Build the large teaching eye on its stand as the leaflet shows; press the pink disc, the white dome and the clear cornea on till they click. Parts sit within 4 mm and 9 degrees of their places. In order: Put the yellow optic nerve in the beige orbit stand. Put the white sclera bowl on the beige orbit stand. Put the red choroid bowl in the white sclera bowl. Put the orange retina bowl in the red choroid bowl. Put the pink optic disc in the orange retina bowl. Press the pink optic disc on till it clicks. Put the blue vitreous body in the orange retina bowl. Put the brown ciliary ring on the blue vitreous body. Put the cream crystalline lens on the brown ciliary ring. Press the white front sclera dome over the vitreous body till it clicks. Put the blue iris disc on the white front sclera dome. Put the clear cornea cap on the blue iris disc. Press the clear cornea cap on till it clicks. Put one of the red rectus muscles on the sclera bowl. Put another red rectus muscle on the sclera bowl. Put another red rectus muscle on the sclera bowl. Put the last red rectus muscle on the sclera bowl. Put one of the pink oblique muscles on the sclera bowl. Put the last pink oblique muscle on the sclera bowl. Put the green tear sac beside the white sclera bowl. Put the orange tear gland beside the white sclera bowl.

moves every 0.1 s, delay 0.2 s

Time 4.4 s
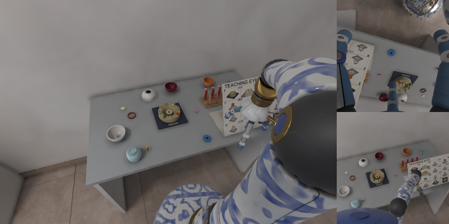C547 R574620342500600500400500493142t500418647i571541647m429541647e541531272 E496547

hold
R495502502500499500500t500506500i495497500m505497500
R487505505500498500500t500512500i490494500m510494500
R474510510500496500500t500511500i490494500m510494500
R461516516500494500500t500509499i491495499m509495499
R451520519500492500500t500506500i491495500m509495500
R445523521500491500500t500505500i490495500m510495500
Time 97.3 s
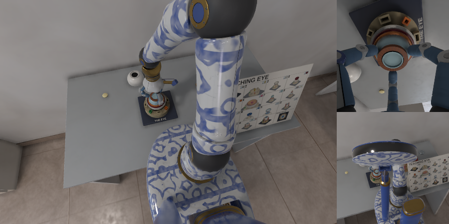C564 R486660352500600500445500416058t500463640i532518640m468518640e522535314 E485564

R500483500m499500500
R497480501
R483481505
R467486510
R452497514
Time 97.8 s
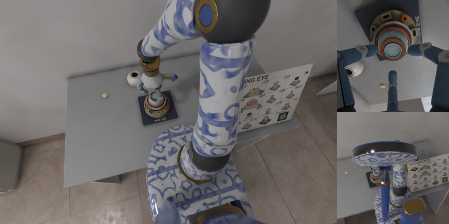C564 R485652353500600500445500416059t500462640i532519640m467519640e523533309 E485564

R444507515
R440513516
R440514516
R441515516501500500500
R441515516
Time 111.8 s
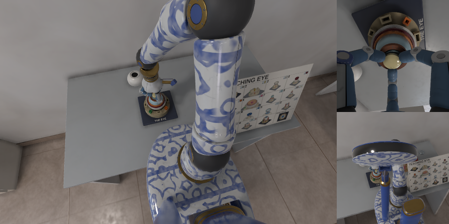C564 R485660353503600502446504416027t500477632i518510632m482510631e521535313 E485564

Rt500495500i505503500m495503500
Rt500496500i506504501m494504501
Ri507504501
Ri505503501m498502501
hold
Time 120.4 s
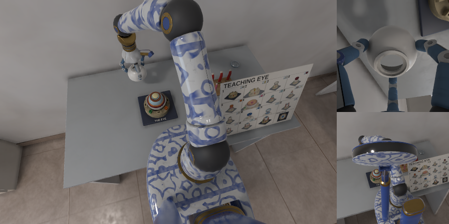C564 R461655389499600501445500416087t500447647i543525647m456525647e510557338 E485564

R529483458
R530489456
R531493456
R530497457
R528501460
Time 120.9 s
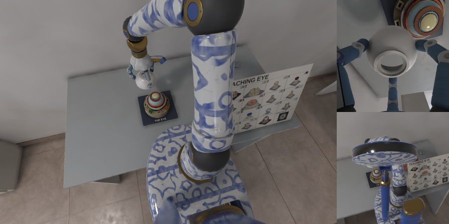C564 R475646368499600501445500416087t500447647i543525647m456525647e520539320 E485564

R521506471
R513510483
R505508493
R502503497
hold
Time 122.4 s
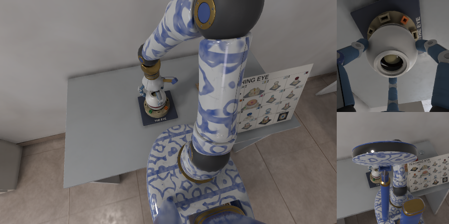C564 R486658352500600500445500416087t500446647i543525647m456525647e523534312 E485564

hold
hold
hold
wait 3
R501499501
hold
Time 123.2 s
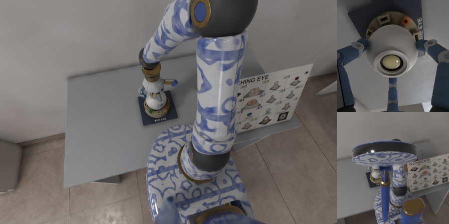C564 R486660352500600500445500416087t500446647i543526647m456525647e523536315 E485564

R500500501
hold
R500500500
hold
R500501500t500522498i472483493m529484493
R500504500t500528495i465479488m535480488
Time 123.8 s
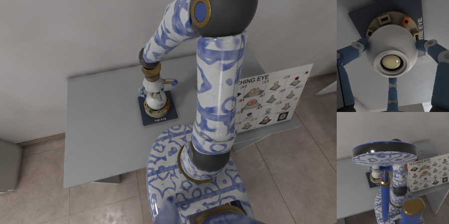C564 R486660352500600500445500416087t500446647i543526647m456525647e523536315 E485564

R500507500i465478488m536480488
R500510500t500528495
R500513500i464479489
R500516500
R501518500i464479489
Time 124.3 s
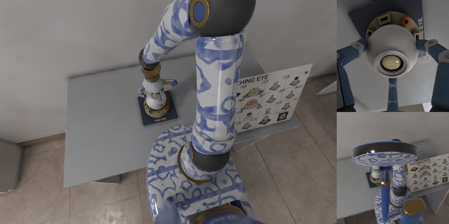C564 R485661353500600500445500416087t500446646i544525646m457525646e522536316 E485564

hold
R499501502500500500500
hold
hold
hold
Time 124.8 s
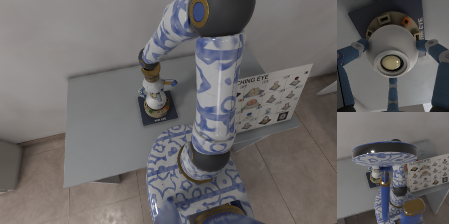C564 R485661353500600500445501416086t500447646i544526646m458526646e522536315 E485564

hold
R500502500
R500501500
R500500500
hold
R500500499m534478490
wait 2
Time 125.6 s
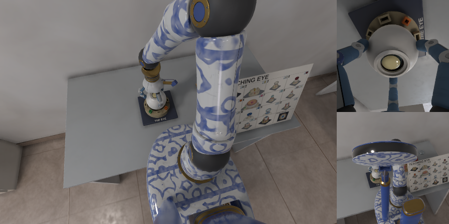C564 R486661353500600500445500416086t500447646i544525646m458526646e522536315 E485564

R501500500t500526496i466481490m533480490
R501500500499500500500t500513499i483490497m517490497
Rt500499500i501500500m501500500
R500500500m500501500
Rt500499500i501501500m499501500
Rt500499500i501501500m499501500
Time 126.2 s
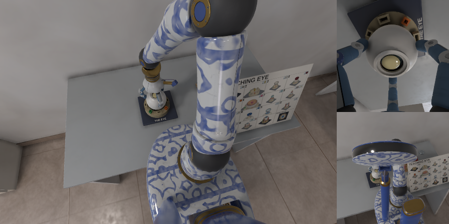C564 R486661352500600499445500416088t500446646i544526646m456525646e523536315 E485564

Rt500497500i502501500m498501500
Rt500492500i508504500m491505500
Rt500493500m492504500
Rt500498500i505503500m494503500
hold
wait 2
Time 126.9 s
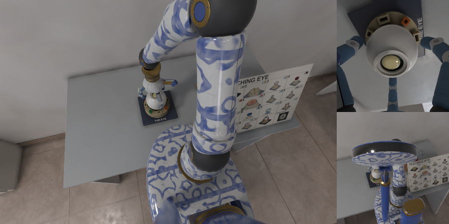C564 R486661352500600500445500416106t500438646i552531646m447531646e523536315 E485564

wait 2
R500498500
R500495500
R500488500
R500479500
R500474500
R500475500
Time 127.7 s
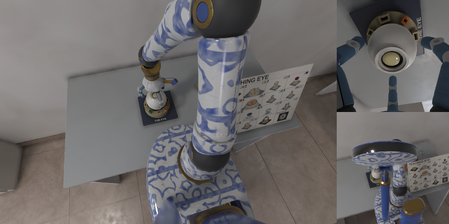C564 R486658352500600500445500416106t500439646i552531646m447531646e523535313 E485564

R500483500
R500492500
hold
hold
hold
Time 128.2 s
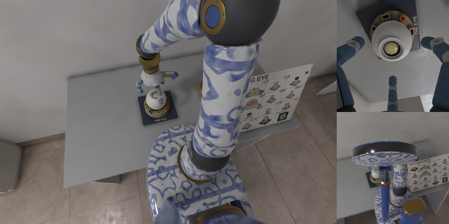C564 R486649352500600500445500416106t500439646i552531646m447531646e525532306 E485564

Rt500499501i502501501m499501501
Rt500493502i506503502m494503502
Rt500487501i512507501m488507501
Rt500484500i515508500m485508500
Ri512507499m488507499
Rt500491499i507504499
Rt500496499
hold
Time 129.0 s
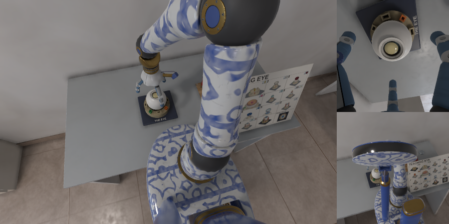C564 R486649352500600500445500416142t500422647i568540647m431540647e525532306 E485564

Rt500501500i499500500
R499496497500502500500t500509500i494497500m506497500
R498490492500505500500t500513500i490494500m510494500
R494489480500513500500t500512500i490494500
R489493466500522500500t500508500i490494500m508495499
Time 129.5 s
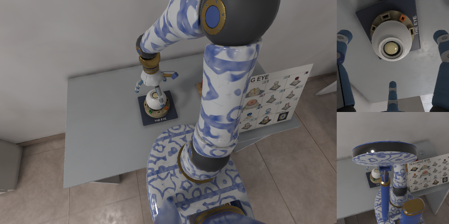C564 R486648352500600500444500417142t500420647i569540647m430540647e525531306 E485564

R485499454500530500500t500506500i490494500m509495499
R483504448500535500500i490494500m509495500
R483506448500535500500t500505500i490494500m510494500
R484506451499533500500t500506500i490494500m511494500
R487505460499527500500t500507500i490494500m510494500
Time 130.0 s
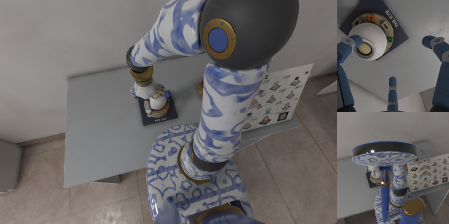C564 R480646334500600501415500447110t500436647i553531647m445531647e523528292 E485564

R491504472499519500500t500508500i490494499m510494500
R495503484499511501500t500508500i490494494m510494496
Rt500508500i490494491m510494493
R500500498499501500500t500508500i495497494m509495492
R500500500t500510497i496498494
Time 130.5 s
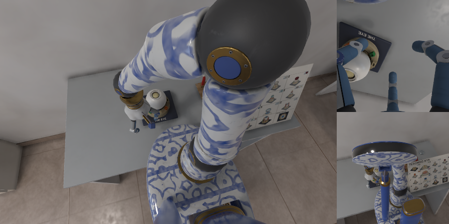C564 R474648316500600500401500486080t500446647i538522645m460523646e521527285 E485564

Rt500512492m503498495
Rt500512490i498499497
Rt500506499i496498498m504498497
Rt500497503i500500499m500500499
Rt500500499 B497500500
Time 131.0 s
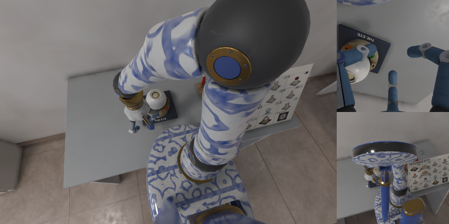C564 R474648315500600499401500487056t500462640i530518636m470517636e521527286 E485564

Rt500503496i499499500m501500500 B487500500
Rt500506496i495497498m505497498 B474500500
Rt500501497i501500500m499500500 B468500500
B474500500
Ri503502501m497502501 B488499500
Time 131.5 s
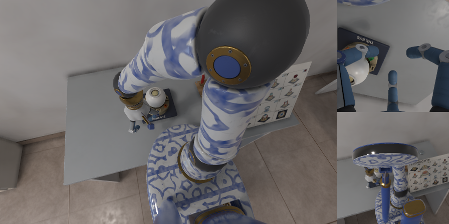C564 R474649315500600499401500487050t500466638i528516635m472516635e521527285 E485564

Rt500500499 B498494500
B501484500
B500474500
B500464500
B500457500
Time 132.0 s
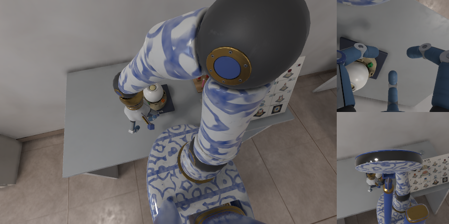C564 R474649315500600499401500487053t500465636i530517635m470517635e522527286 E485564

B500451500
B500446500
B500443500
B500442500
B500443499
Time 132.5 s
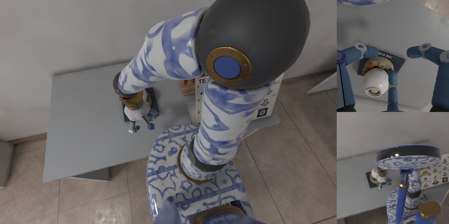C564 R474648315500600500401500487052t500466635i530517635m470517635e521527286 E485564

B500446499
B500451500
B500457500
B500464500
B500474500
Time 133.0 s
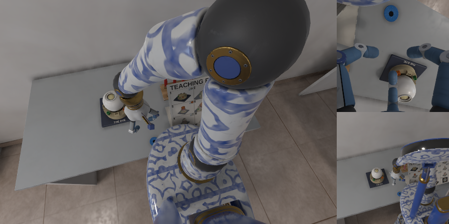C564 R474648315500600499401500487052t500466635i530517635m470517635e521527286 E485564

B500484500
hold
hold
hold
hold
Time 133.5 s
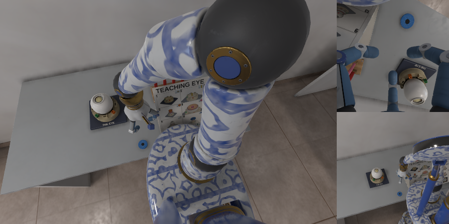C564 R474648315500600499401500487052t500466635i530517635m470517635e521527286 E485564

hold
hold
R500500499500501500500
R498503494500504500500
R496508488500508500500
